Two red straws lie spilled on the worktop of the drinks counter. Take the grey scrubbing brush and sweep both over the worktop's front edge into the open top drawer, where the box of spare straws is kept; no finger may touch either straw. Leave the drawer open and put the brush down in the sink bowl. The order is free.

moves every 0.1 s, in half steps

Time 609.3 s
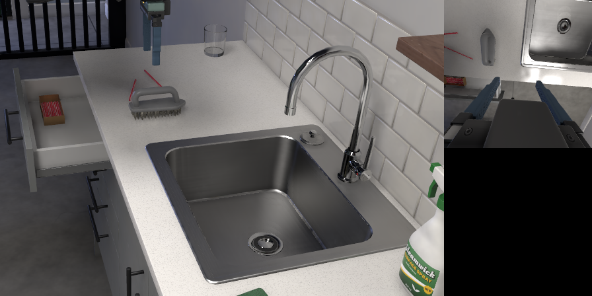C531 R464653604500600500533500406080e417591545

hold
R499506506
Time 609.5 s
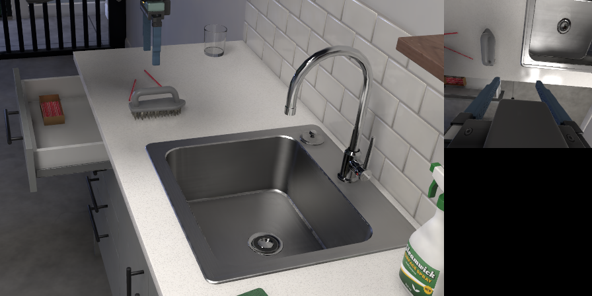C531 R464653604500600500533500406080e417591545

R500514516
R500528532
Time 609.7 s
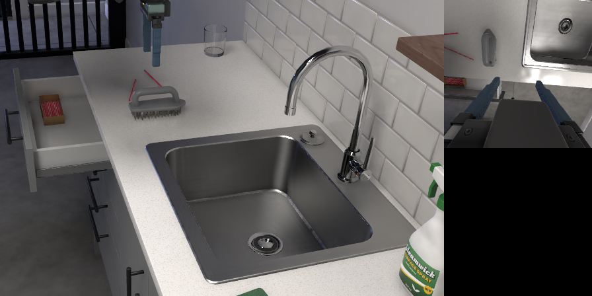C531 R464655606500600500533500406080e418592546

R502544553
R502556569
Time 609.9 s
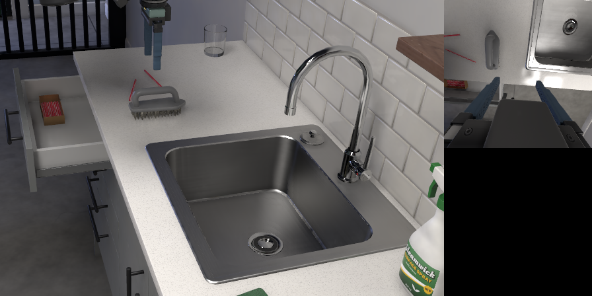C531 R464661613500600500533500406080e424593548

R501564579
R501566581e573522548
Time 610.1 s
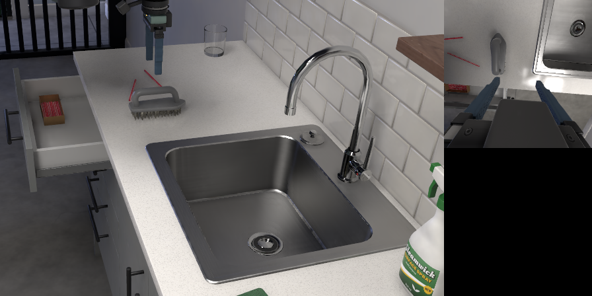C531 R464668622500600500533500406080e432596552

R503566581e572524556
R504564577e566530558
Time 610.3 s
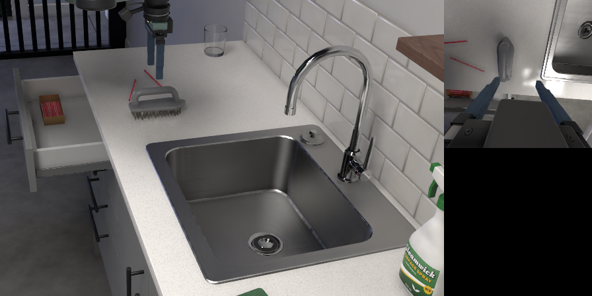C531 R465674628500600500533500406080e440598559

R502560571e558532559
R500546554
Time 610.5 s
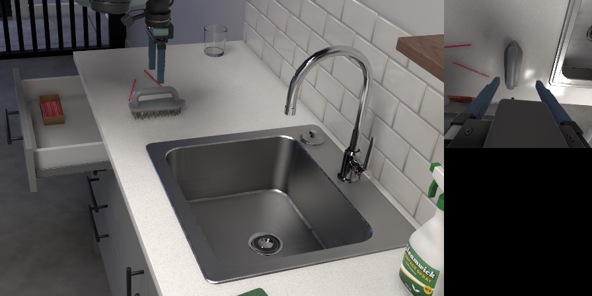C531 R465682638500600500533500406080e446602565

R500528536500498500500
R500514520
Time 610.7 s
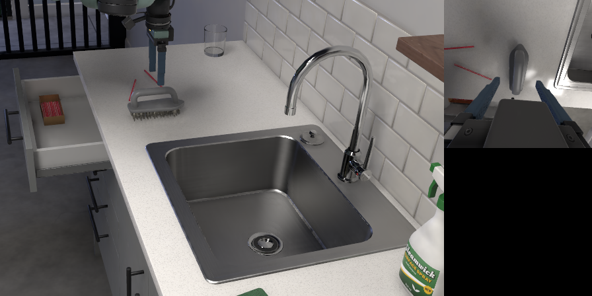C531 R465684641500600499534499406080e450604569

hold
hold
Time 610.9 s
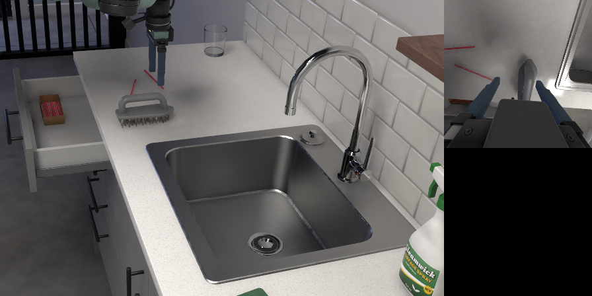C531 R465685642500600499534500406080e450605570

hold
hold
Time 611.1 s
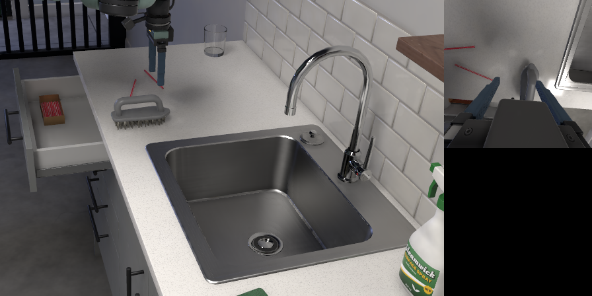C531 R465685642500600500534500406080e450605570

hold
hold
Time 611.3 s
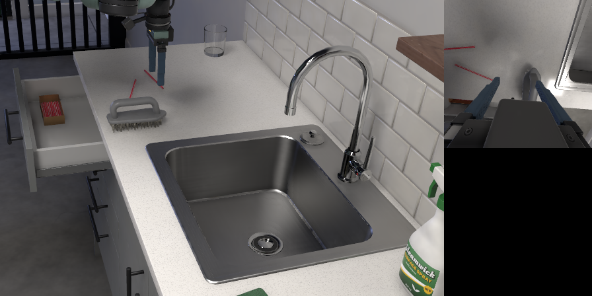C531 R465685642500600500534500406080e450605570

R493500489
R483502474
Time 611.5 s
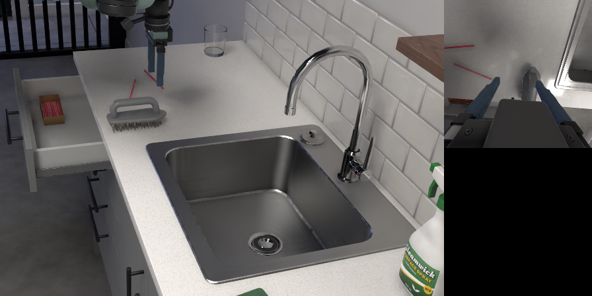C531 R464685640500600500534500406080e449604569

R467504452
R453508432
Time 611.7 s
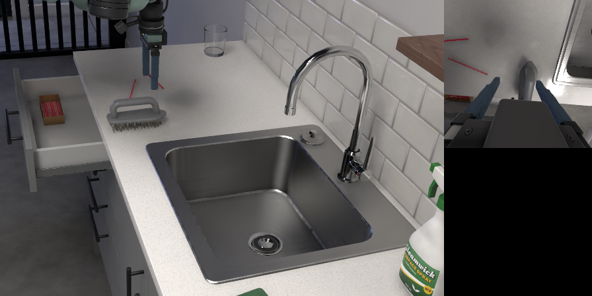C531 R460685634500600500534500406080e446604564

R451518430
R458530441e449502452
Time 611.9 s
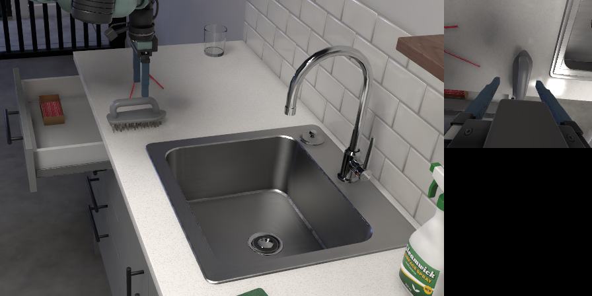C531 R456687628500600500534500406080e439604557

R476550465e473518473
R492564485500500500460e496530496
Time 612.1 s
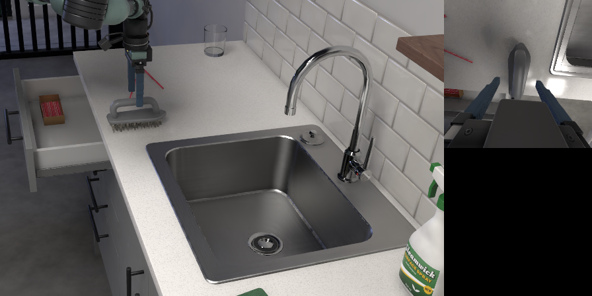C531 R452694623500600500534500406080e436606554

R498556498500500500460e506532503
R498538500500500500460e506524503
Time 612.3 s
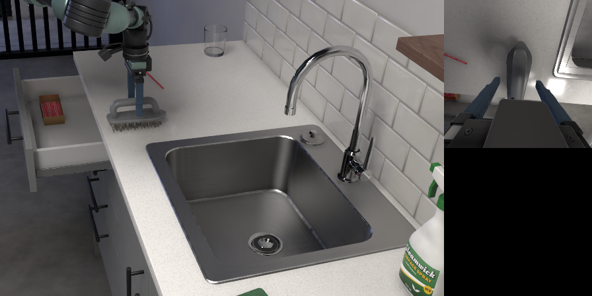C531 R452700623500600500534500406080e436610554

R500518500
R500506500
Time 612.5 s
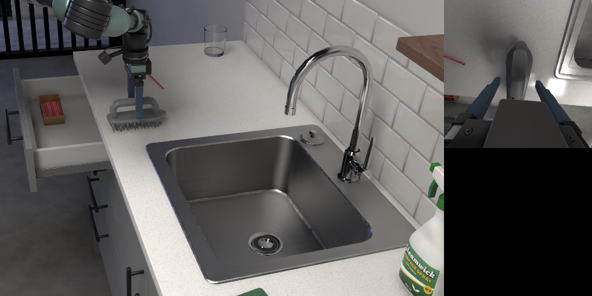C531 R452701623500600500534500406071e436611554

R500500500500500500460
R500500500500500500460
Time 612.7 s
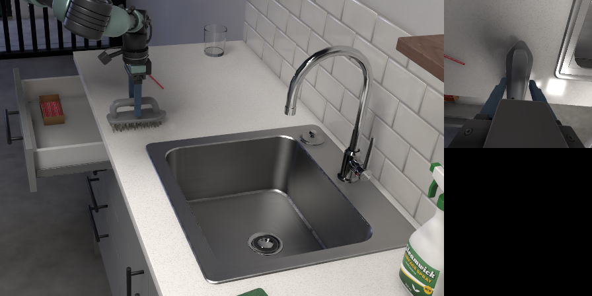C531 R452701623500600500534500406049e436611554

R500500500500500500460
R500500500500500500465
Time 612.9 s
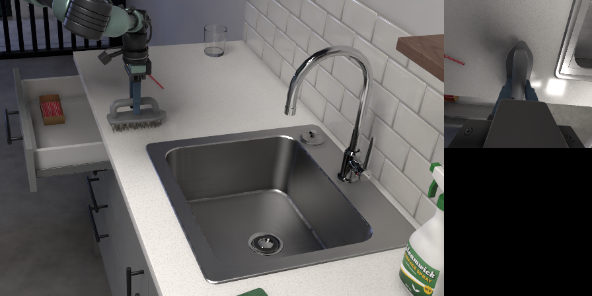C531 R452701623500600500533500406026e436611554

hold
hold
R502488502500498500500
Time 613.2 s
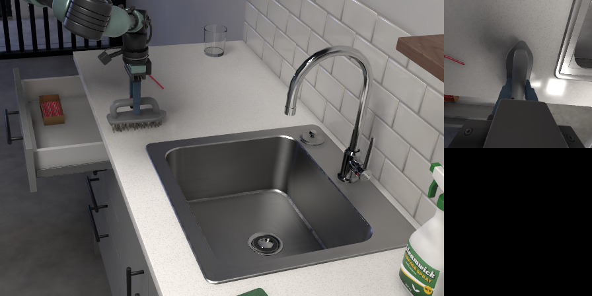C531 R452701623500600500533500406025e436611554

R501474506500496500500
R506458519500488500500
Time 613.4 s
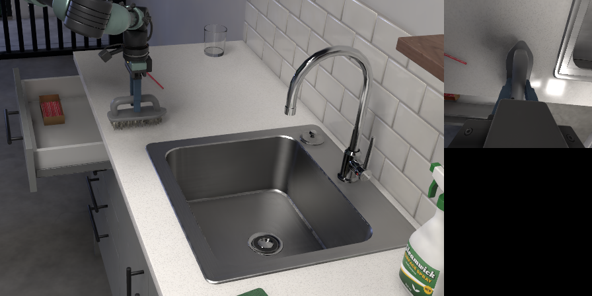C531 R452698624500600500535500406025e437610554

R510450533500480500500
R515462548500474500500
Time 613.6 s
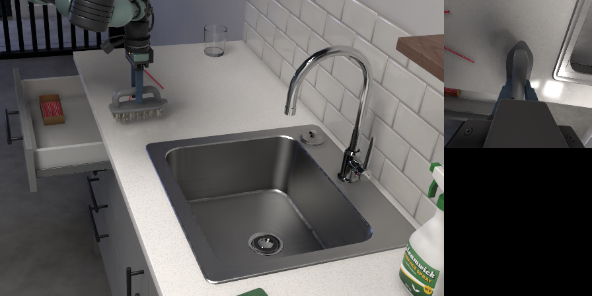C531 R453693627500600500542500409025e439607556

R520482559500468500500
R521494563500464500500
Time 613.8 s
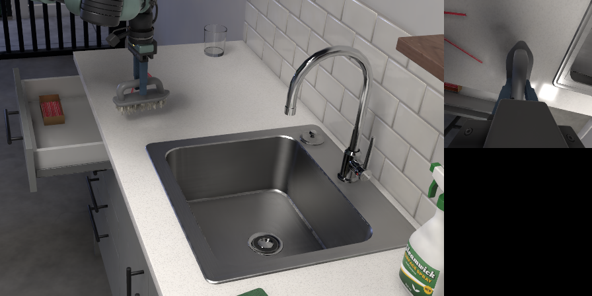C531 R455691633500600500552500415025e444607562

R521500563500464500500e546500557
R519500563500466500500
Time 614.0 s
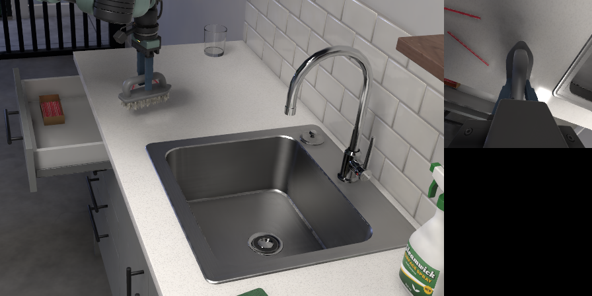C531 R458691640500600500564500423025e449607568

R521500563500464498500
R519500563502464498500
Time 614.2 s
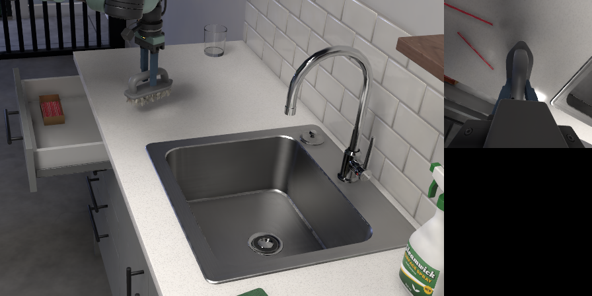C531 R460691647500600499574499432025e454608575

R519500561502464500500
R519500561500464500500
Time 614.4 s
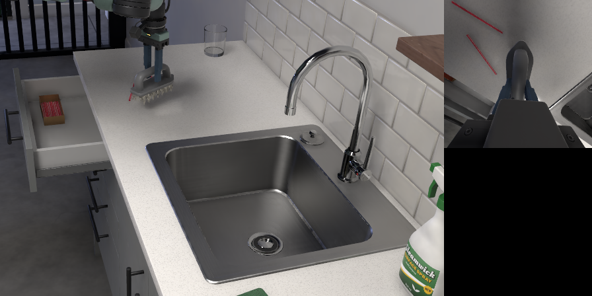C531 R462691654500600500582500443025e457609581

R521500563500466500500
R521500563500466500500e521504561
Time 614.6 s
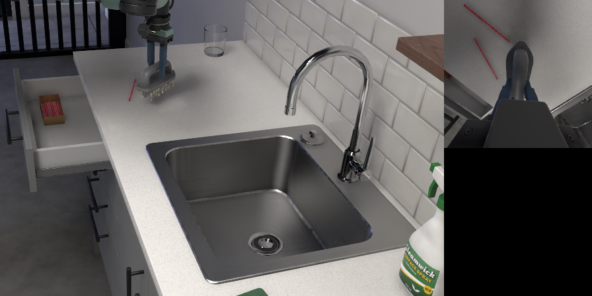C531 R464691661500600500589500455025e459610588

R521500561502464498500e516500558
R519502561502464498500e513504560
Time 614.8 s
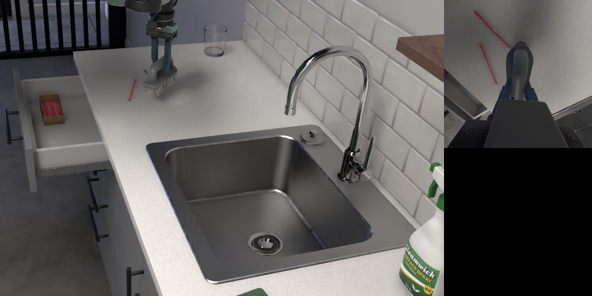C531 R466691668500600500595500468025e461610595

R519500561500464500500e511510560
R519498563500464500500e509506561
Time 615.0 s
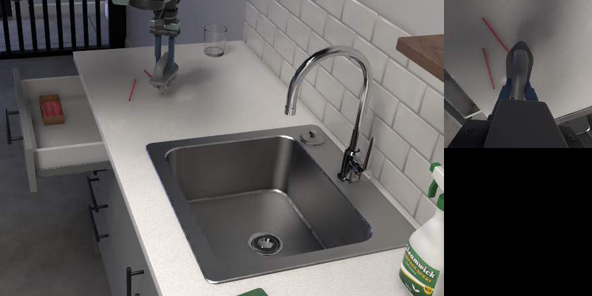C531 R468691673500600500597500478025e462611602

R519500563502466500500e505506561
R521502563502466498500e503506563
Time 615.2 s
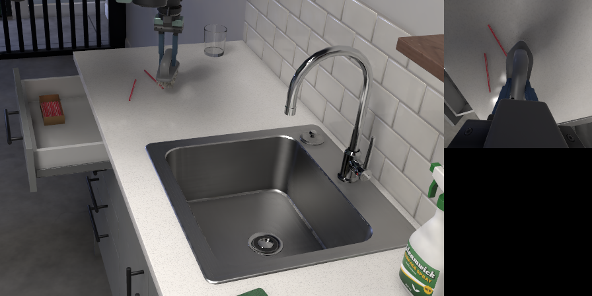C531 R470691680500600500600500491025e463612608

R521506561500464498500
R519512561500464498500
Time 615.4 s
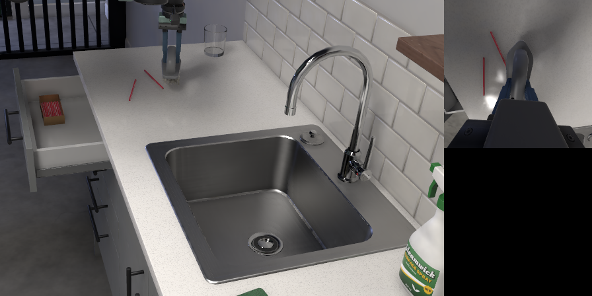C531 R473692689500600500600500508025e463613616

R518516556502468500500
R513514542502476500500
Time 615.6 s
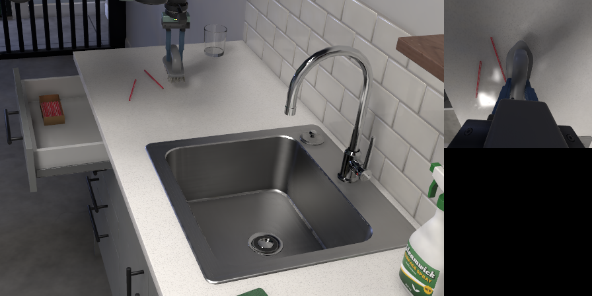C531 R475694695500600500598500521025e462615622

R509508527500484498500
R505504513500492498500
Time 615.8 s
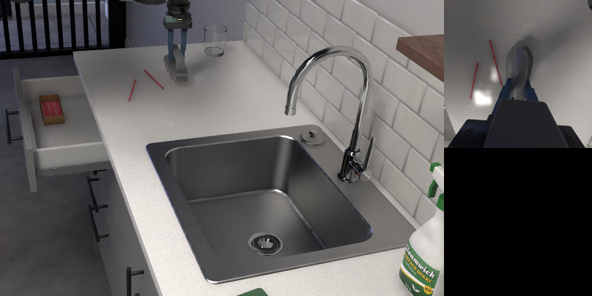C531 R476695698500600500596500527025e462616626

hold
hold
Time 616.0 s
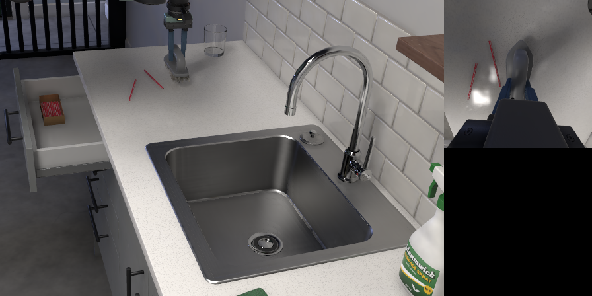C531 R476695699500600500596500528025e461616626

hold
R498510500
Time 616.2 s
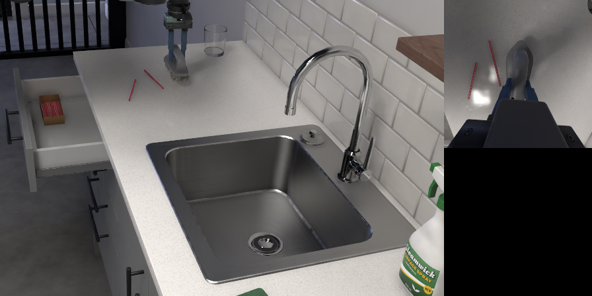C531 R476695699500600500596500528025e461616626

R494522499
R483526494
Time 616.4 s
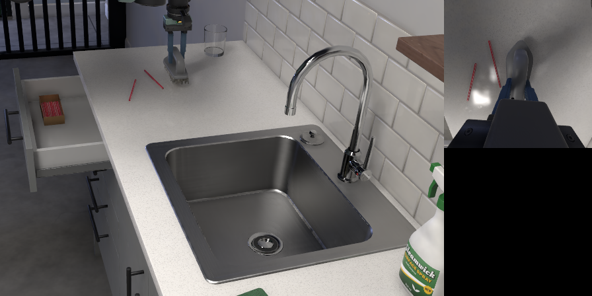C531 R475697699500600500596500528025e461618626

R471524491e501504490
R455514485e502500482
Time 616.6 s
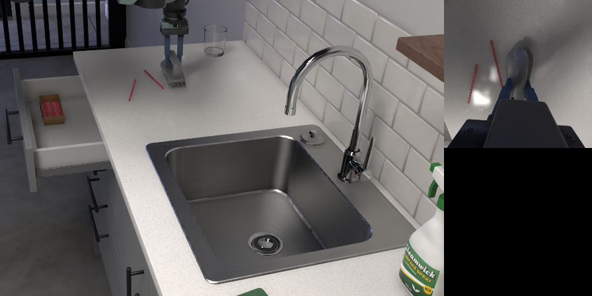C531 R472701698500600500596499528025e461618625

R446504482e504494480
R440500479
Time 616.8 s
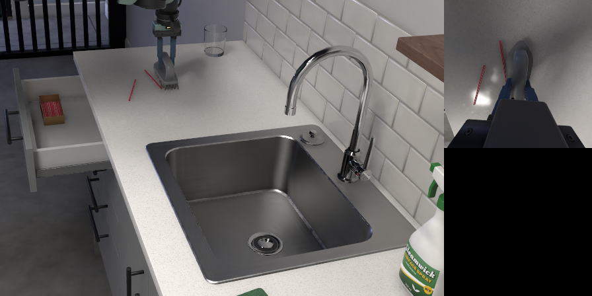C531 R466701696501600501596499528025e462618623

R438500477
R440500479500500502500
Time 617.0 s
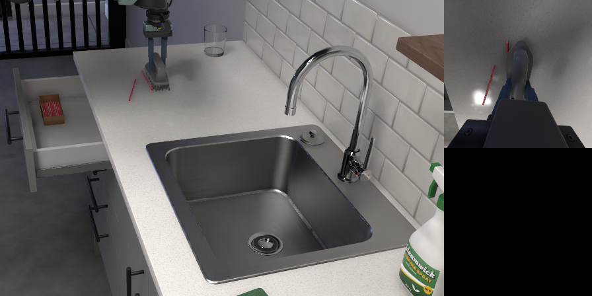C531 R461701694501600501596499528026e462617620

R440502479
R440502479e501492490
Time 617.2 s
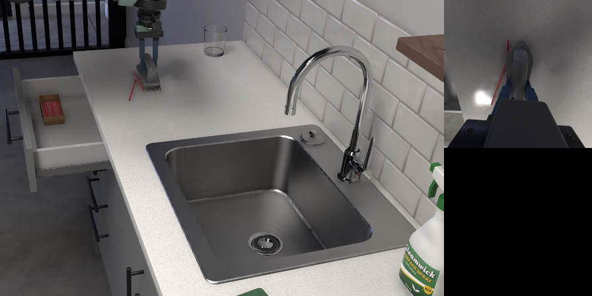C531 R453701691500600500596499528026e462618618

R440502479e501492492
R440502481
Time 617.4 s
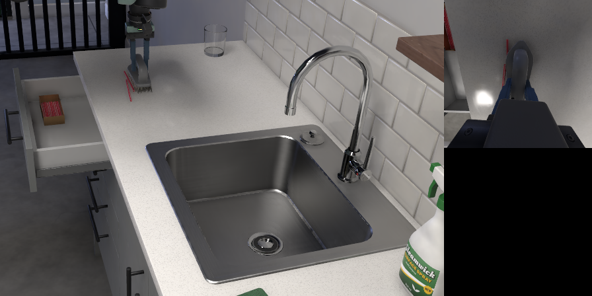C531 R447701688500600500596500528026e463616618

R438502481
R438502479
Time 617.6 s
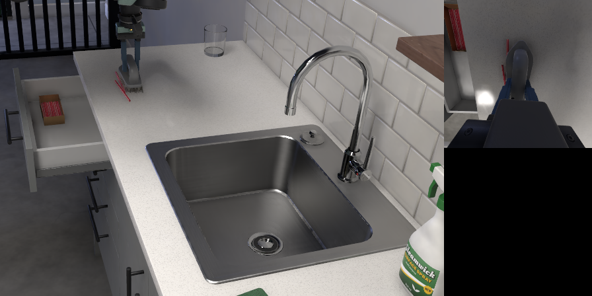C531 R440701686500600501596500528026e463617617

R438500479
R440500479
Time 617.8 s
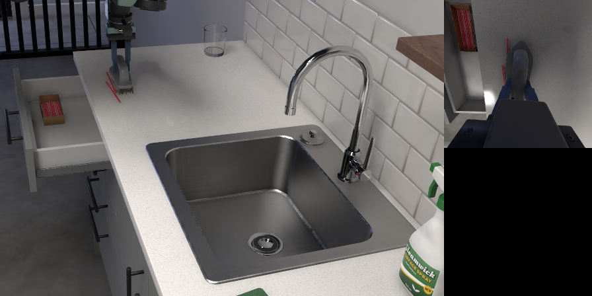C531 R435701684500600501596500528026e463618617

R442500481e499500510
R440500481
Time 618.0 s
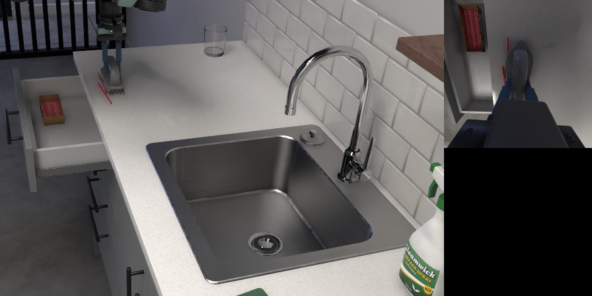C531 R428701682500600501596500528025e462618618

R440500481
R440500479
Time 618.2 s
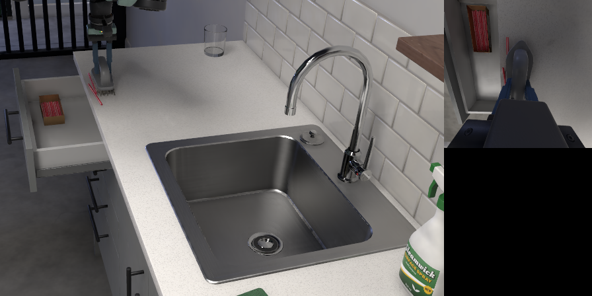C531 R422701680500600501596500528025e462619620

R442500479
R453500485
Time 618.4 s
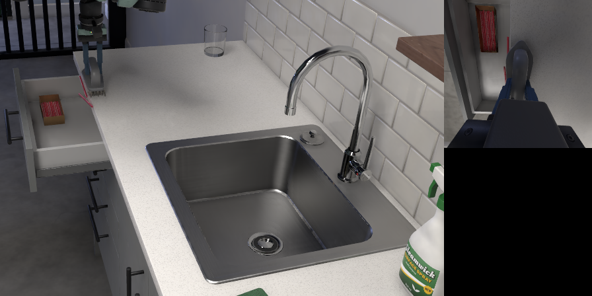C531 R415701678500600501596500528025e462620622

R469500490
R487500494
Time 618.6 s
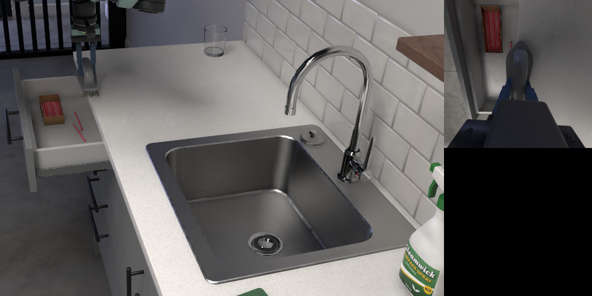C531 R410701676500600501596500528025e461621623

R496500498
hold
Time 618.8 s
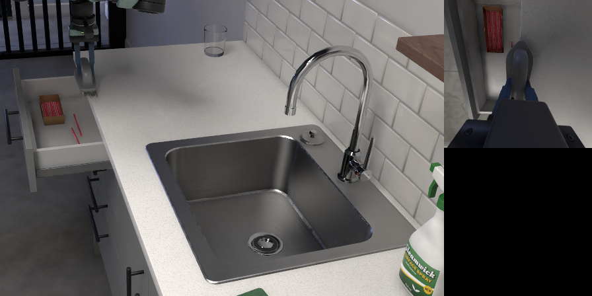C531 R409701675500600501596500528025e461621623

hold
hold
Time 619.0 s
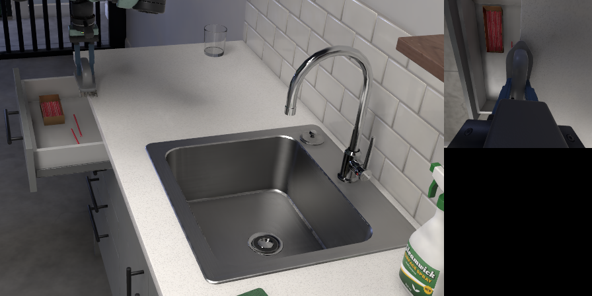C531 R409701675500600501596500528025e461621623

R506490497
R515476492e504474486
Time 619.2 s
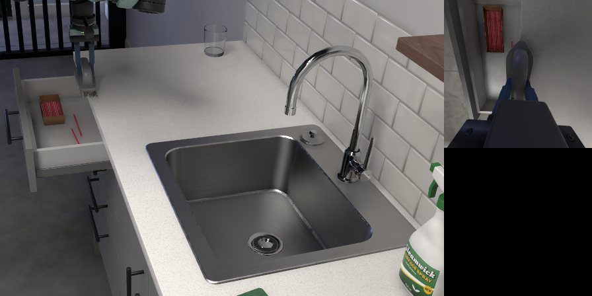C531 R410700675500600500596500528025e462621622

R534458482
R554444470
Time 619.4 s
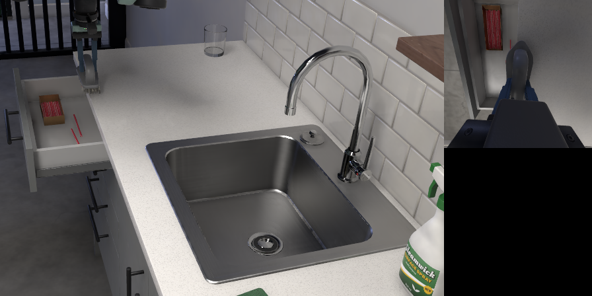C531 R413696674500600501596500528025e462616618

R571450458
R584464451
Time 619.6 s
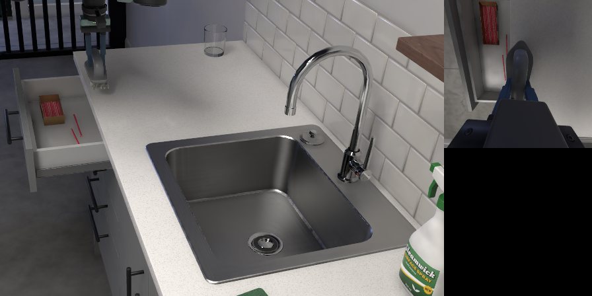C531 R421690669500600501596500528025e463611608

R593480446
R595492444
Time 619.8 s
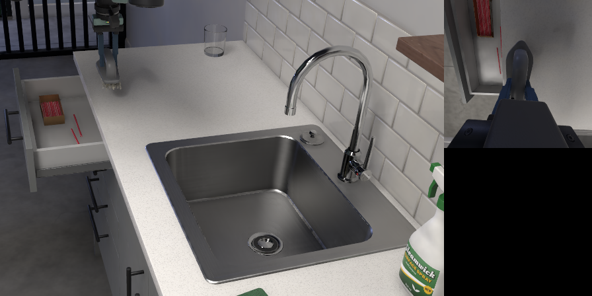C531 R431688663500600501596500528025e461608595

R591498440e470480408
R589498438e467482420
